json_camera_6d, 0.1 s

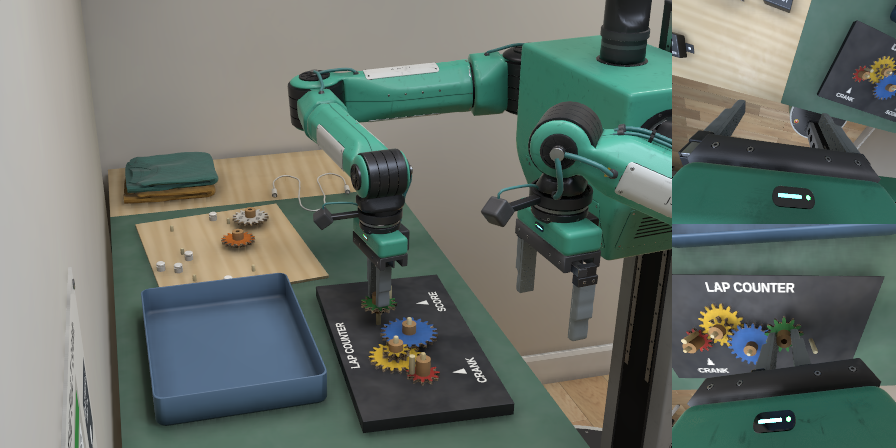R 69 113 1549, 0 91 41, -36 -38 85, 20. L 256 96 1149, 1 91 42, -33 -39 86, 110. Base. Camera 1630, -1 -91 -42
{"right": {"position": [0.069, 0.113, 1.549], "rotation": [-0.932, 0.154, -0.328, -0.362, -0.384, 0.849], "gripper": 0.020}, "left": {"position": [0.256, 0.096, 1.149], "rotation": [-0.945, 0.149, -0.291, -0.326, -0.395, 0.859], "gripper": 0.110}, "base": [0.000, 0.000, 0.000]}

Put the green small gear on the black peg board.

{"right": {"position": [0.069, 0.119, 1.552], "rotation": [-0.932, 0.154, -0.328, -0.362, -0.384, 0.849], "gripper": 0.000}, "left": {"position": [0.256, 0.096, 1.149], "rotation": [-0.945, 0.149, -0.291, -0.326, -0.394, 0.859], "gripper": 0.110}, "base": [0.000, 0.000, 0.000]}
